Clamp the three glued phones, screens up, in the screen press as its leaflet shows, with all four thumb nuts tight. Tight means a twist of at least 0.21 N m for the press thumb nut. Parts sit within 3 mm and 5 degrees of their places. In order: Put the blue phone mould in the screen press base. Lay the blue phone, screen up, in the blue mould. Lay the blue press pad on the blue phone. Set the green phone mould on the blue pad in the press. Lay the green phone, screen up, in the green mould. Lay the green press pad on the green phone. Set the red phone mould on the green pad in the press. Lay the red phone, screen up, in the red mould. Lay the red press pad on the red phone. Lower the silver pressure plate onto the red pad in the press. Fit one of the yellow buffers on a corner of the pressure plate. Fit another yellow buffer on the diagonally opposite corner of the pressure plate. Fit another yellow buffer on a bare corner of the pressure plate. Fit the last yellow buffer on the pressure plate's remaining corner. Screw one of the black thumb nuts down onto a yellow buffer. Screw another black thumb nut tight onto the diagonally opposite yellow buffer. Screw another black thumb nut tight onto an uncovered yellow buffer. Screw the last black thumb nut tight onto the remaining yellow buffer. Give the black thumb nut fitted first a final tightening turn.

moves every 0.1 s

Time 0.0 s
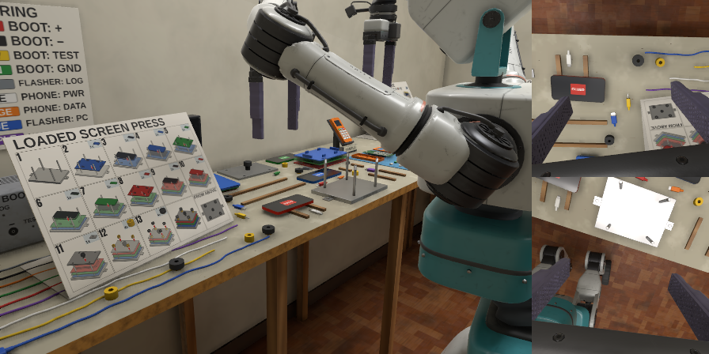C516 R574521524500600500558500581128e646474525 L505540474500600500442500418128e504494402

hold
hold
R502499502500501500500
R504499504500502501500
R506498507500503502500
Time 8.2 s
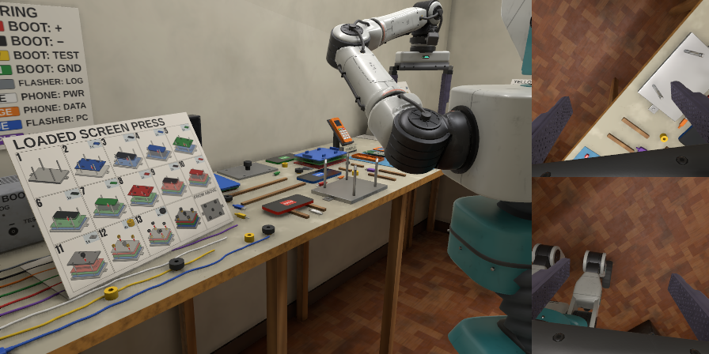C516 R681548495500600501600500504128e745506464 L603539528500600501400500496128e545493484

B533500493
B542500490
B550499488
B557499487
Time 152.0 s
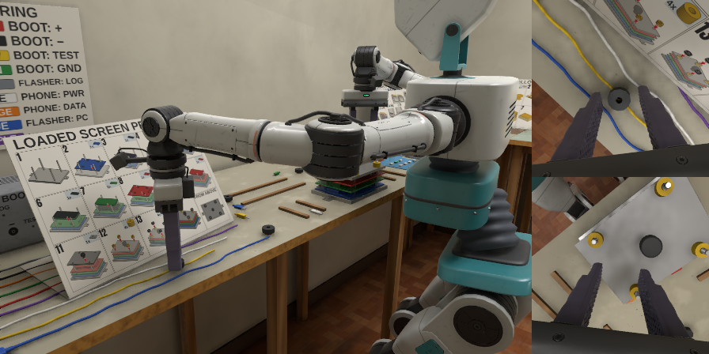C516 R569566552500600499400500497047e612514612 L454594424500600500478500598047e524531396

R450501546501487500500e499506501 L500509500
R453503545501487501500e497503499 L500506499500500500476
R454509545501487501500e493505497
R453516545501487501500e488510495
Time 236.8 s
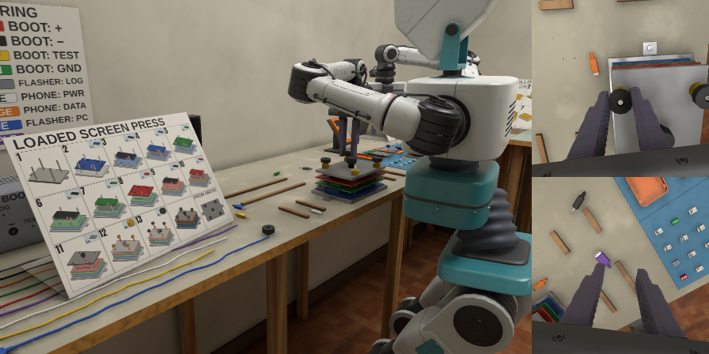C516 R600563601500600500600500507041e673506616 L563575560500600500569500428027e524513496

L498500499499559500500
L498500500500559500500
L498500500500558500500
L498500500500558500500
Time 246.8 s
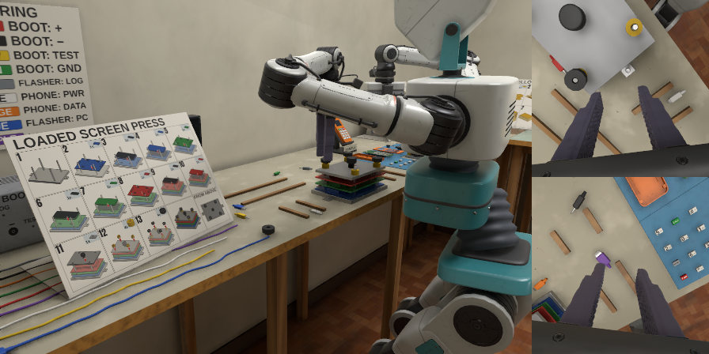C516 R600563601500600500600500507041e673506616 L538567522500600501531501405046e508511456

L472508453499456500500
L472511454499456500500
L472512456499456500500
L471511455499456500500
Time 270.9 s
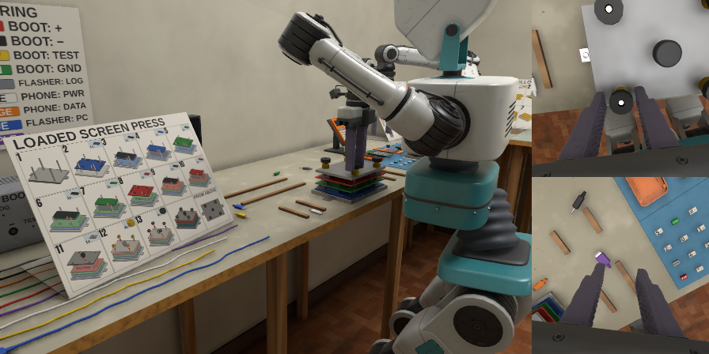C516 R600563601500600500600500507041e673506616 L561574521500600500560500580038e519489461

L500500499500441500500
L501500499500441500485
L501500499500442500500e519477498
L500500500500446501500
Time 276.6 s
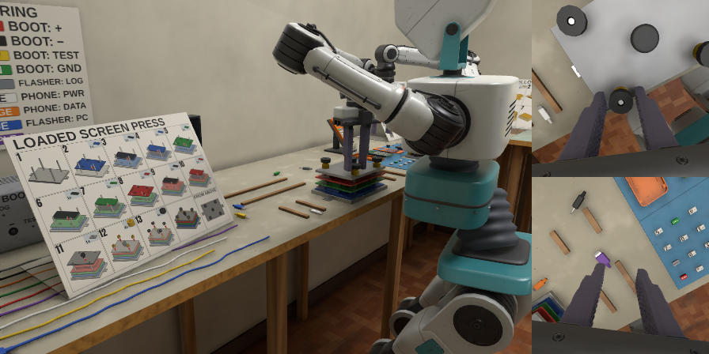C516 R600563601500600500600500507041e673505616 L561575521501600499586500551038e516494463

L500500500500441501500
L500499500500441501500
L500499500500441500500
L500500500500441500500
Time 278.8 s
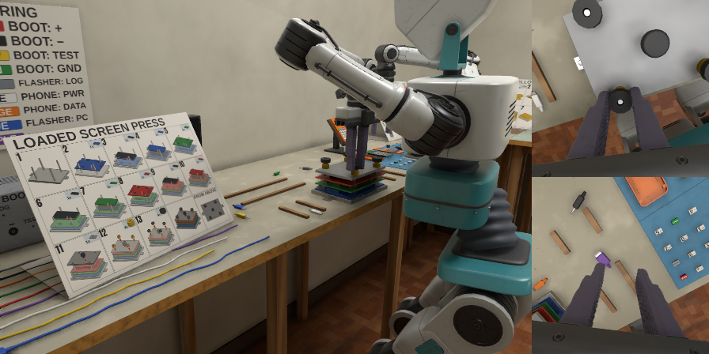C516 R600563601500600500600500507041e673505616 L561574521500600500587500550027e517492462

L500501500500528500500
L500500500500521500500
L500500500500520500500
L500500500500520500500
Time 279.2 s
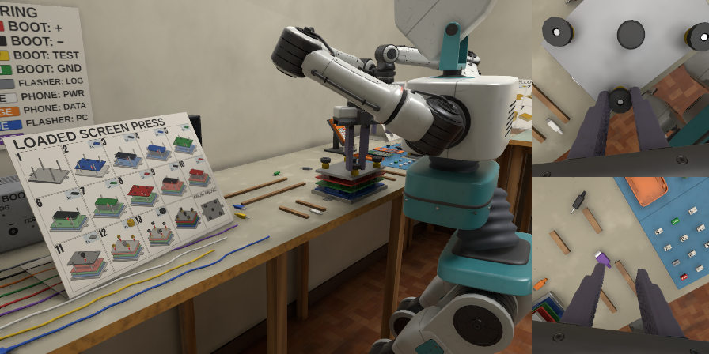C516 R600563601500600500600500507041e673506616 L561574521500600500597500523027e515496463

L500500500500520500500
L500500500500520500500
L500500500500520500500
L500500500500520500500
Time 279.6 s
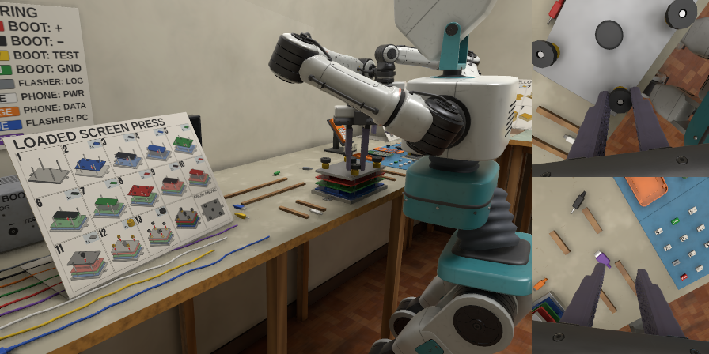C516 R600563601500600500600500507041e673506616 L561574521500600500599500490027e513499464

L500500500500520500500
L500500500499520500500e499503502
L500500500499520500500
L500500500500520500500
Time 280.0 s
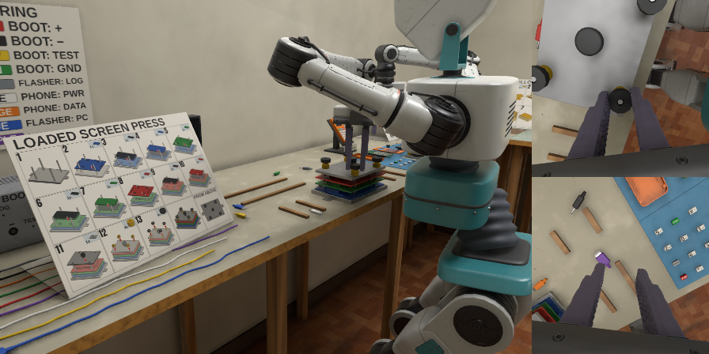C516 R600563601500600500600500507041e673506616 L561574521500600500592500461027e513501464

L500500500500520500500
L500500500500521500500
L500500500500521500500
L500500500500520500500
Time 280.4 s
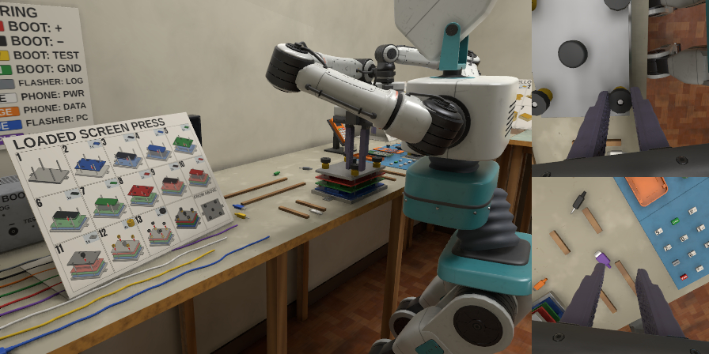C516 R600563601500600500600500507041e673506616 L561574521500600500576500435027e512503465

L500500500500520500500
L500500500500520500500
L499500500500520500500
L499500500500520500500e500502501
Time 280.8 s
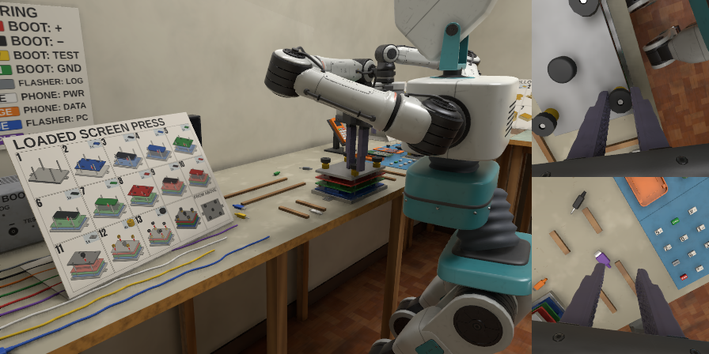C516 R600563601500600500600500507041e673506616 L561574521500600500557500418027e511506466

L499500500500520500500
L499500500500520500500
L499500500500521500500
L499500500500521500500
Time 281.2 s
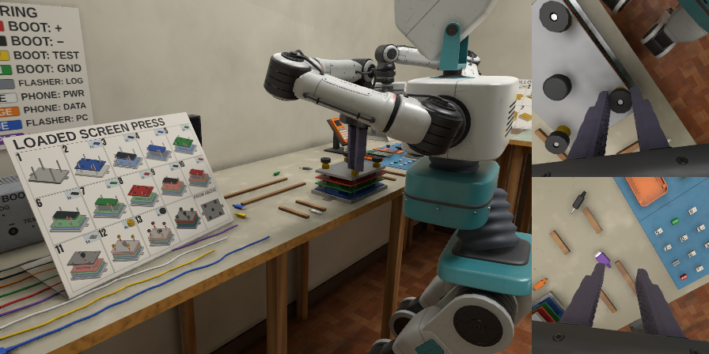C516 R600563601500600500600500507041e673506616 L561574521500600500527500404027e510508466

L500500500500520500500
L500500500500520500500
L500500500500521500500
L500500500500521500500
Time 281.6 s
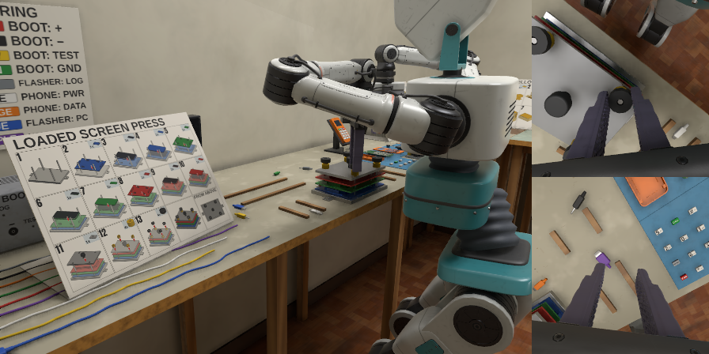C516 R600563601500600500600500507041e673506616 L561574521500600500498500400029e510510467

L500500500500494500500
hold
hold
hold
hold
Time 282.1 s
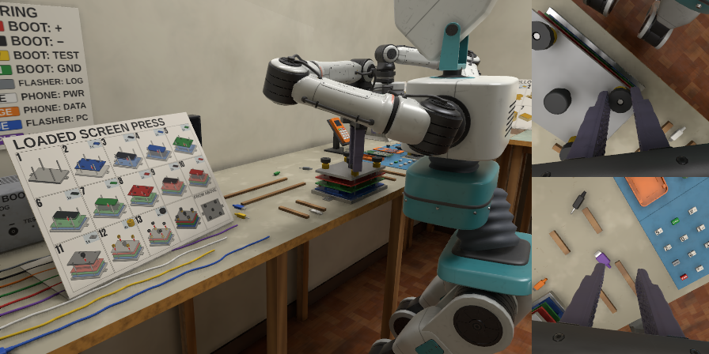C516 R600563601500600500600500507041e673506616 L561574521500600500507500400027e510510467

L501500500500505500500
L501500499500511500500
L501500499500514500500
L500500500500497500500
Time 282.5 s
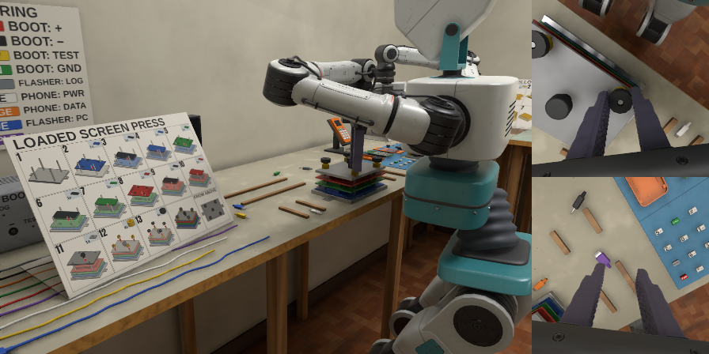C516 R600563601500600500600500507041e673506616 L561574521500600500498500400028e509511467

hold
hold
hold
hold
L500500500500507500500
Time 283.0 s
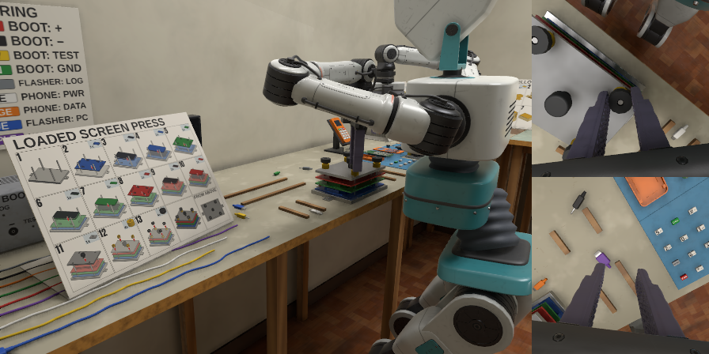C516 R600563601500600500600500507041e673506616 L561574521500600500503500400028e510511467

L500500500500513500500
L500500500500515500500
L500500500500513500515
L500500500500508500512
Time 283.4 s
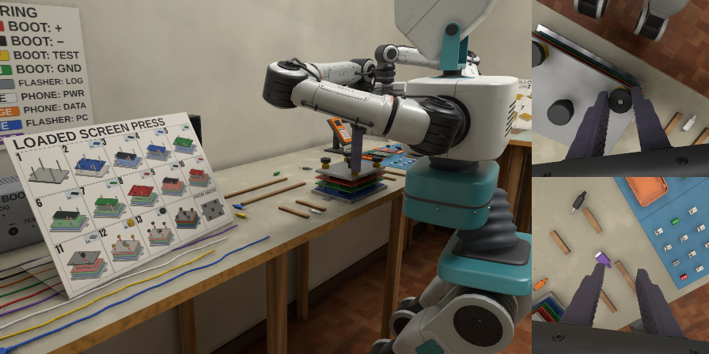C516 R600563601500600500600500507041e673506616 L561574521500600500485500401029e509512467

hold
hold
hold
hold
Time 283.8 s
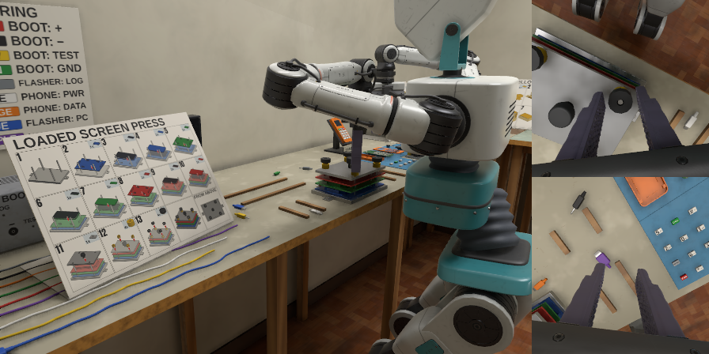C516 R600563601500600500600500507041e673506616 L561574521500600500483500402041e509513467

R500500499500499500504 L500498500
R497500497500492500500 L500490500
R493500494500484500500 L498481498
R490501490500474500500 L488477490500498500500
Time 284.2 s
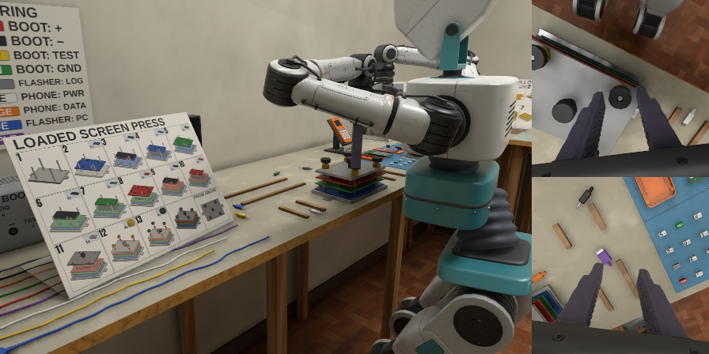C516 R598563600500600500598500519045e671505617 L561570521500600500482500402041e510511467

R487501486500465500500 L477479480500496500500
R484500482500458500500e480489500 L463488469500495500500e493502449
R481500479500454500500e477487499 L454497461499493500500
R481500479500452500500e475490500 L453502457499492500500
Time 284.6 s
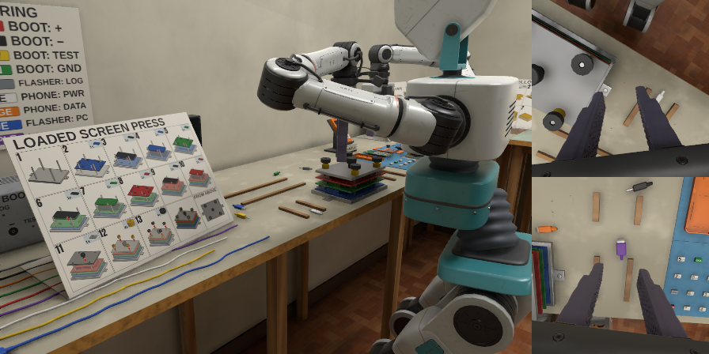C516 R593563594500600501575500566045e662500617 L549564511500600501489501401041e507512446

R481500480500452500500e475493500 L456502459499493500500
R481500480499452500500e475495500 L461501464499494500500
R482500480499452500500e474496499 L466501470499494501500
R482500481500452500500e475497499 L474500478499496501500
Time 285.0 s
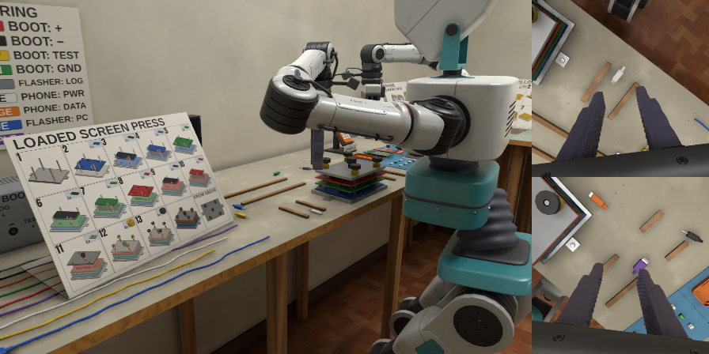C516 R583563583500600500502500600045e651498616 L529565493501600500500500400041e510518423

R483500481500452501500e475499498 L483499485499497501500
R483500481500452500500e475500498 L491499493
R482500481500452500500e473500497
R481501481500452500500e473502497 L499500500500500500500
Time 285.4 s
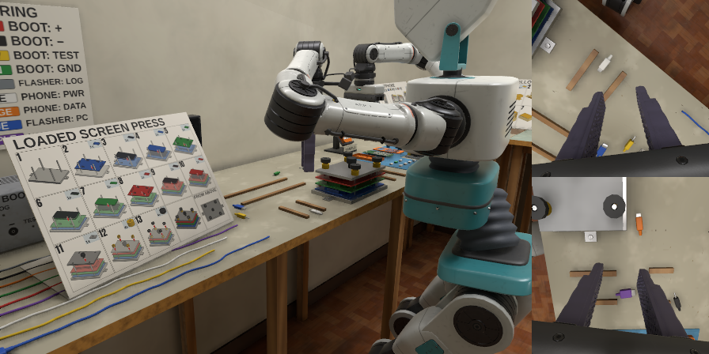C516 R576563575500600500434500576045e639497615 L524565488500600500503500400041e511520418

R481502481499452500500e473504496
R481502481499452500500e474504495
R482501481500452501500e474505494
R482500481500452501500e474506494
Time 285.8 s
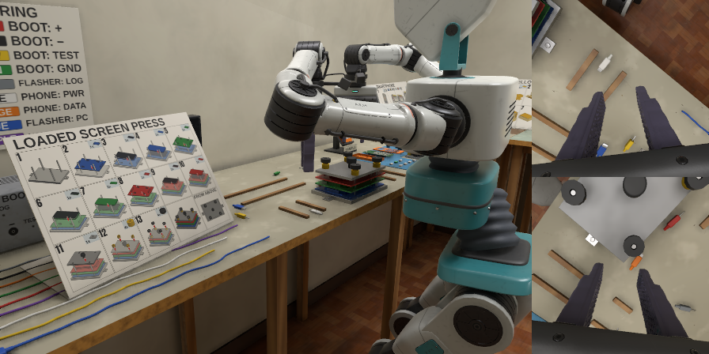C516 R567564566501600500401500512045e626499613 L524565488500600500503500400041e511520418

R481500481500452500500e474506492
R481501481500452500500e474507491
R481501480499452501500e474508490
R482501480499452501500e475508489
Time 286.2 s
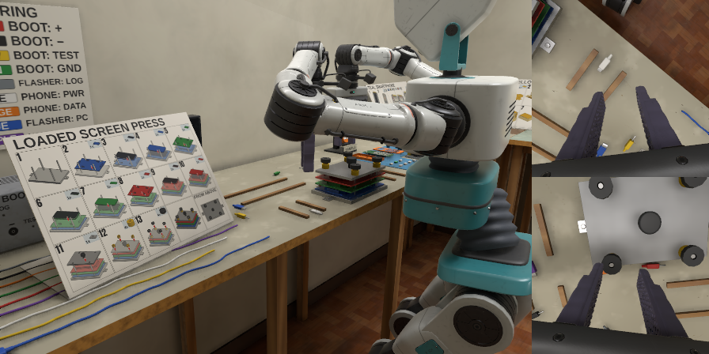C516 R559564558500600500418500442045e614502608 L524564488500600500503500400041e511520418

R482502480500452500500e475508488
R482502480500452500500e475509486
R482502480500452501500e477509486
R482502481500452501500e478509485
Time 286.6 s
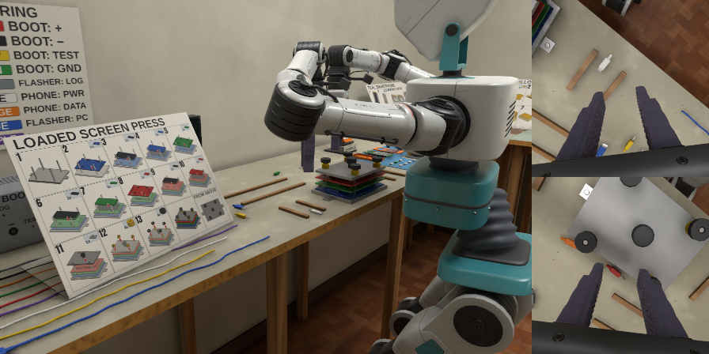C516 R551565549501600500478501402045e603506602 L524565488500600500503500400041e511520418

R481502481499453500500e478509484
R483507483500457500500e481510486
R486511486500464501500e485511489
R491515490500477501500e490512494
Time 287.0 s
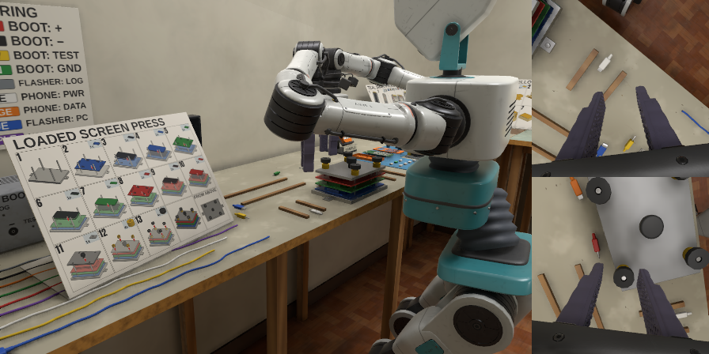C516 R544568541500600500542500409045e594510596 L524565488500600500503500400041e511520418

R495517495500489500500e495509498
R498514499
R500508500
R501504500499500501500
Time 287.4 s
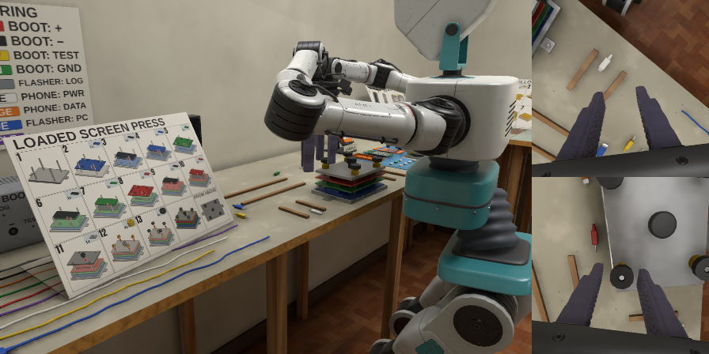C516 R543573540501600501550500414045e593513595 L524565488500600500503500400041e511520418

hold
R500500500500500500500
hold
R500499500500500500475
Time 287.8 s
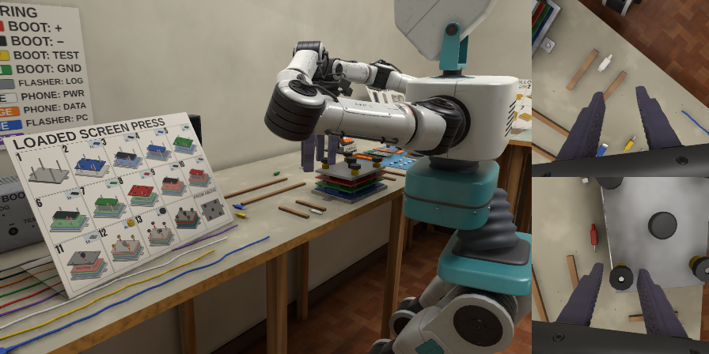C516 R543574540500600500551500414045e593514596 L524565488500600500503500400041e511520418

R500500499
hold
hold
R500500500500504500500
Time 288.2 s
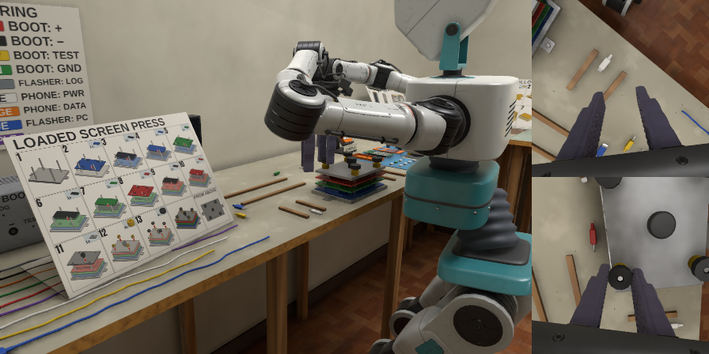C516 R543574540500600500551500414029e593514595 L524565488500600500503500400041e511520418

R500500500500525500500
R500500499500547500500e501492498
R500500499500557500500
R500500499500558500500e502489497
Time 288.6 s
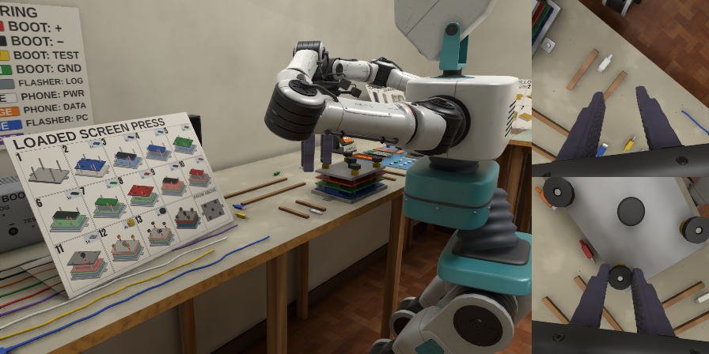C516 R543574540500600500494500400029e594511595 L524565489500600500503500400041e511520418

R500500500500559500500
R500500500500559500500e502489497
R500500500500559500500
R500501500500559500500e502488496
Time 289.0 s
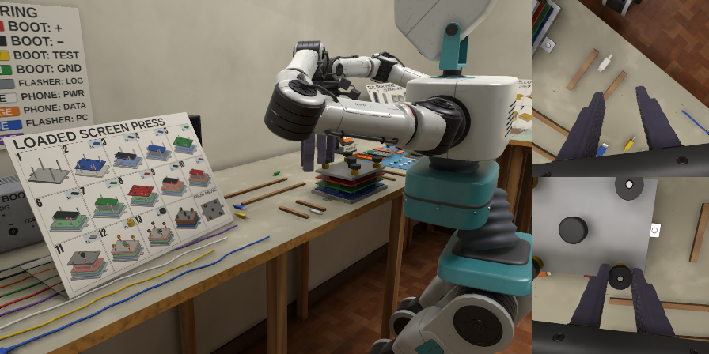C516 R543574540500600500425500434029e595506594 L524564488500600500503500400041e511520418

R500501500500558500500
R500500500500558500500e503487495
R500501500500559500500
R500501500500559500500e503486494
